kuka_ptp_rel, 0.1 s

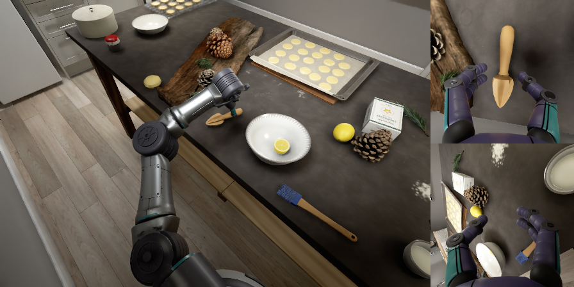R joints 146 35 58 94 106 59 26, 425 -131 171, 66 14 -74, -63 -43 -64, 34, tips 0 -23 96, 8 22 97, -8 22 97. L joints 107 60 93 75 71 90 -96, 431 395 74, 39 29 -87, -23 -89 -39, 35, tips 0 23 96, 8 -23 97, -8 -23 97. Torso joints 205. Camera 33 54 557, 43 44 -79, 71 -70 0

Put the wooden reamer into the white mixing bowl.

R: GRIP(33.5)
L: PTP_REL {A1 -1.67, A2 0.01, A3 -0.71, A4 -0.84, A5 -0.24, A6 -2.35, A7 0.05}
L: GRIP(32.6)
L: SET_thumb({thumb_x 0.0, thumb_y -2.7, thumb_z 0.0})
L: SET_index({index_x 0.0, index_y 1.0, index_z 0.0})
L: SET_middle({middle_x 0.0, middle_y 2.3, middle_z 0.0})
